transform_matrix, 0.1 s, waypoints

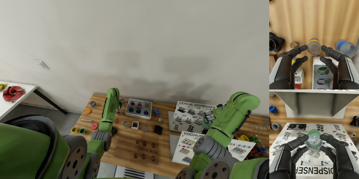R 430 -478 251, 0 0 -100, -5 100 0, 30, tips 19 -22 146, 18 24 146, -18 23 147, -18 -24 147. L 481 234 96, -1 0 -100, 100 -4 -1, 36, tips 18 26 147, 18 -26 147, -18 -26 147, -18 26 147. Base. Camera 109 11 876, 63 10 -77, 16 -99 0
right matrix: -0.999 -0.050 0.001 0.430 -0.050 0.999 -0.003 -0.478 -0.001 -0.003 -1.000 0.251; gripper: 0.030; thumb: 0.019 -0.022 0.146; index: 0.018 0.024 0.146; middle: -0.018 0.023 0.147; ring: -0.018 -0.024 0.147
left matrix: 0.039 0.999 -0.006 0.481 0.999 -0.039 0.002 0.234 0.002 -0.006 -1.000 0.096; gripper: 0.036; thumb: 0.018 0.026 0.147; index: 0.018 -0.026 0.147; middle: -0.018 -0.026 0.147; ring: -0.018 0.026 0.147
base: 0.000 0.000 0.000

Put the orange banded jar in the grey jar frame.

right matrix: -0.999 -0.049 0.001 0.430 -0.049 0.999 0.003 -0.478 -0.001 0.003 -1.000 0.251; gripper: 0.015; thumb: 0.019 -0.012 0.143; index: 0.019 0.006 0.140; middle: -0.017 0.006 0.140; ring: -0.017 -0.005 0.140
left matrix: 0.039 0.999 -0.003 0.481 0.999 -0.039 0.003 0.234 0.003 -0.003 -1.000 0.080; gripper: 0.054; thumb: 0.018 0.035 0.147; index: 0.018 -0.035 0.147; middle: -0.018 -0.035 0.147; ring: -0.018 0.035 0.147
base: 0.000 0.001 0.000
